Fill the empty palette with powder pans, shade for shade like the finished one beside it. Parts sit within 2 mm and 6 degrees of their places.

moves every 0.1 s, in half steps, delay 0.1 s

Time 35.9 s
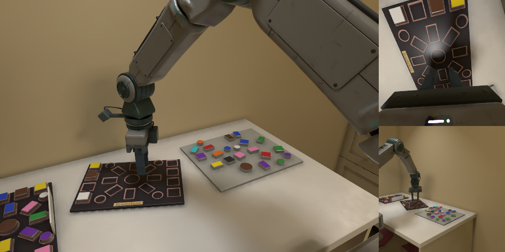C526 R474606403500600500505500600035e526490359

R593498558500510500500
R594500556499508499500
R594500556500508500500
R596500558500510500500
R596500558501510499500
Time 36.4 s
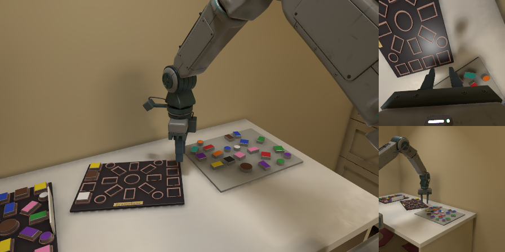C526 R499605418499600500513500599035e540489365

R593500558501510499500
R593502558500508500500
R594502556500508500500
R596502558500510500500
R594502556500510500500
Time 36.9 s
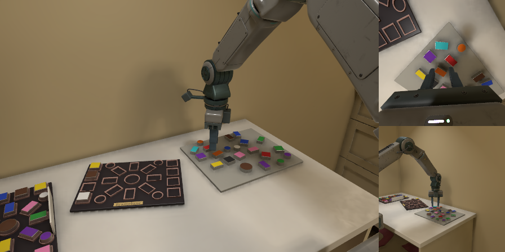C526 R524606433500600500521500598035e554492371

R591506556500508500500
R579510546500508500500
R560514536500508500500
R539510523
R521508513501502499500
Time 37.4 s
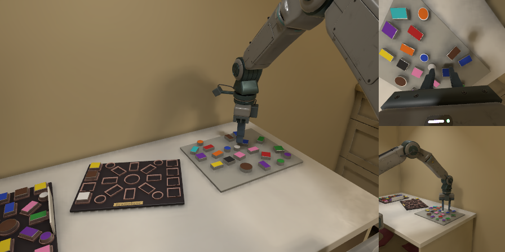C526 R545608445500600499529501596035e563499376

R508504506
hold
hold
hold
hold
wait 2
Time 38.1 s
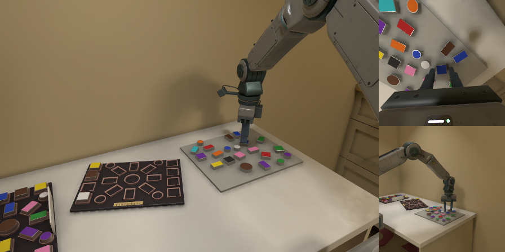C526 R547609446500600500529500596035e563499376

R500508500
R499516499
R500518497
R501512499
R501506501
hold
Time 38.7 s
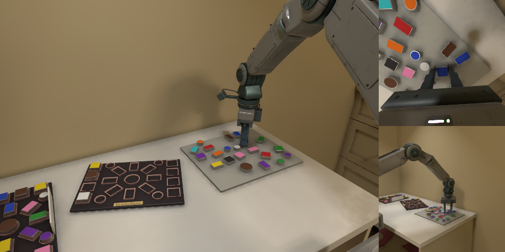C526 R547612445500600500529500596035e563501377

hold
R500498500500500500487
R500500500
hold
hold
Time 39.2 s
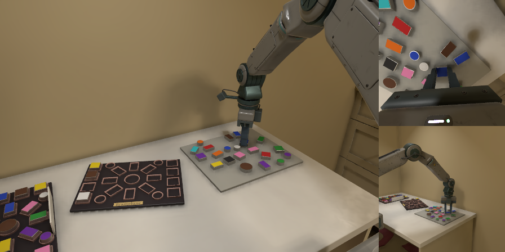C526 R547612446500600500529500596027e563501377

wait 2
R500484500
R497468497500502500500
R482460490500508500500
R463468480499516501500
R440480470500522500500
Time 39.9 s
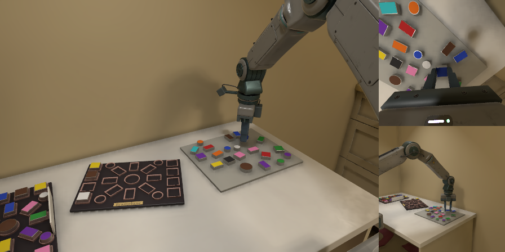C526 R544606444500600500533500594027e561496374

R423492461499524499500
R409496455499526499500
R404500454500528500500
R406500452500528500500
R406500452500526500500
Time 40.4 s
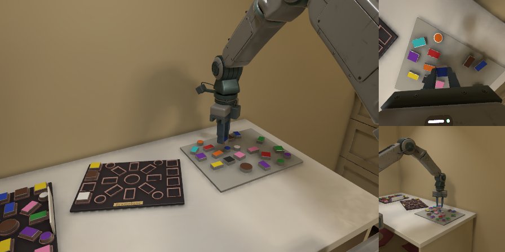C526 R522604434500600500554500584027e546491369

R404500454500526500500
R403500452499528501500
R406500452499528499500
R406500452499526499500
R406500452500526500500
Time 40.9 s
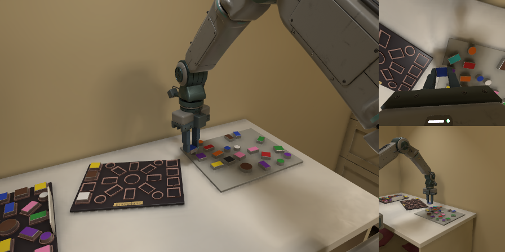C526 R496604421500600500574500568027e530491361

R406500452500526500500
R404500454500528500500
R404500454500528500500
R406500452500526500500
R407500454500526500500
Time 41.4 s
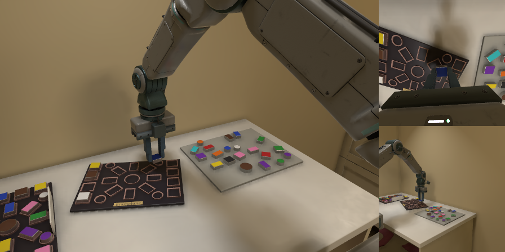C526 R471604409500600500588500547027e514494353

R406502452500528500500
R406502452500528500500
R406504452500526500500
R409506455500526500500
R421510462500524500500
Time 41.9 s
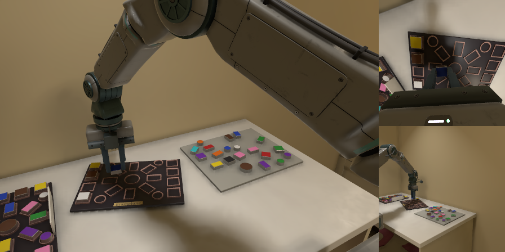C526 R445605396500600500597500524027e500503344

R438512471500522500500
R462510481500514500500
R479506490499508501500
R493502496
hold
